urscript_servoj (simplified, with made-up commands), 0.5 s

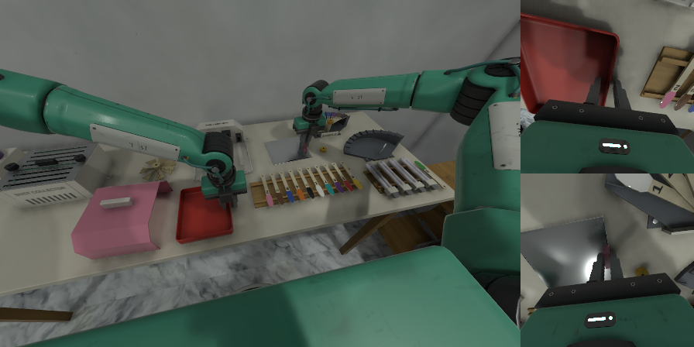R joints 108 44 -121 88 -76 72 -146, 653 -312 15, 0 0 -100, 7 -100 0, 11. L joints 112 17 -117 120 -80 63 -84, 423 20 19, 0 0 -100, 1 -100 0, 24. Torso joints 494. Base. Head -12 49. Camera 131 -17 482, 64 -13 -75, -20 -98 0
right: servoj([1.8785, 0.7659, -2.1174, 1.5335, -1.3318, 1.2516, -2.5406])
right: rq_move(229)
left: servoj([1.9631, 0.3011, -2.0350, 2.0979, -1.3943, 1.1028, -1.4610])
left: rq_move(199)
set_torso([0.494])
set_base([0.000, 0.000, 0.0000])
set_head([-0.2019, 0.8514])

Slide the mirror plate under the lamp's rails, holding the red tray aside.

right: servoj([1.8854, 0.7679, -2.1146, 1.5351, -1.3290, 1.2601, -2.5402])
right: rq_move(255)
left: servoj([1.9693, 0.3049, -2.0271, 2.0982, -1.3827, 1.1111, -1.4669])
left: rq_move(254)
set_base([0.000, 0.000, -0.0001])
set_head([-0.1998, 0.8506])
